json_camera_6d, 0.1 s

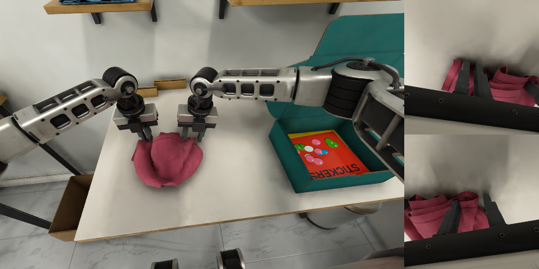R -33 10 573, -20 65 73, 97 3 23, 40. L -181 10 570, 6 63 77, 99 -13 4, 9. Base. Head -8 50. Camera 1248, 0 -64 -77
{"right": {"position": [-0.033, 0.010, 0.573], "rotation": [-0.125, -0.758, 0.640, 0.973, 0.034, 0.230], "gripper": 0.040}, "left": {"position": [-0.181, 0.010, 0.570], "rotation": [-0.128, -0.763, 0.633, 0.990, -0.134, 0.039], "gripper": 0.009}, "base": [0.000, 0.000, 0.000], "head": [-0.139, 0.874]}

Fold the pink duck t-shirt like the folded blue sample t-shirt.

{"right": {"position": [-0.033, 0.010, 0.573], "rotation": [-0.125, -0.758, 0.640, 0.973, 0.034, 0.229], "gripper": 0.040}, "left": {"position": [-0.181, 0.010, 0.570], "rotation": [-0.127, -0.764, 0.633, 0.990, -0.132, 0.040], "gripper": 0.014}, "base": [0.000, 0.000, 0.000], "head": [-0.139, 0.874]}
